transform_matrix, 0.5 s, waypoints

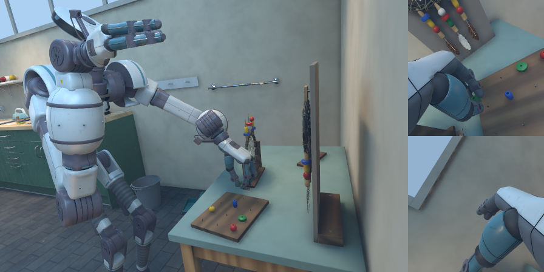R 740 -226 596, 73 68 3, 68 -72 -9, 119, tips 21 -14 152, 30 130 154, 6 130 155. L 739 91 80, 0 0 -100, -100 -8 0, 5, tips 21 -45 153, 33 -71 154, 9 -70 154. Base. Camera 1161 -660 501, -58 77 -25, 81 57 -13
right matrix: 0.037 0.684 0.729 0.740 -0.084 -0.725 0.684 -0.226 0.996 -0.087 0.031 0.596; gripper: 0.119; thumb: 0.021 -0.014 0.152; index: 0.030 0.130 0.154; middle: 0.006 0.130 0.155
left matrix: 0.080 -0.997 -0.002 0.739 -0.997 -0.080 0.000 0.091 0.000 0.002 -1.000 0.080; gripper: 0.005; thumb: 0.021 -0.045 0.153; index: 0.033 -0.071 0.154; middle: 0.009 -0.070 0.154
base: 0.000 0.000 0.000

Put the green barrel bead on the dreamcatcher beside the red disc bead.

right matrix: 0.038 0.683 0.729 0.739 -0.084 -0.725 0.684 -0.226 0.996 -0.087 0.030 0.596
left matrix: 0.104 -0.995 0.000 0.727 -0.995 -0.104 -0.003 0.145 0.003 0.001 -1.000 0.178; gripper: 0.000; thumb: 0.021 -0.055 0.150; index: 0.032 -0.066 0.153; middle: 0.009 -0.065 0.152
